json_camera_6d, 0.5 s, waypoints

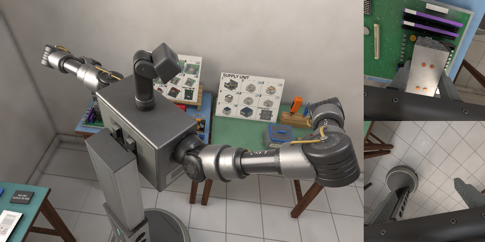R 459 167 983, -5 69 73, 69 54 -47, 110. L -500 -102 1658, -5 69 73, -13 72 -69, 48. Base. Camera 2129, 4 -69 -73
{"right": {"position": [0.459, 0.167, 0.983], "rotation": [0.720, -0.481, 0.501, 0.693, 0.545, -0.472], "gripper": 0.110}, "left": {"position": [-0.500, -0.102, 1.658], "rotation": [0.990, 0.129, -0.055, -0.131, 0.716, -0.686], "gripper": 0.048}, "base": [0.000, 0.000, 0.000]}

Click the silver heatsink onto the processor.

{"right": {"position": [0.459, 0.167, 0.983], "rotation": [0.720, -0.481, 0.501, 0.693, 0.546, -0.472], "gripper": 0.110}, "left": {"position": [-0.499, -0.103, 1.657], "rotation": [0.990, 0.129, -0.055, -0.131, 0.716, -0.686], "gripper": 0.060}, "base": [0.000, 0.000, 0.000]}
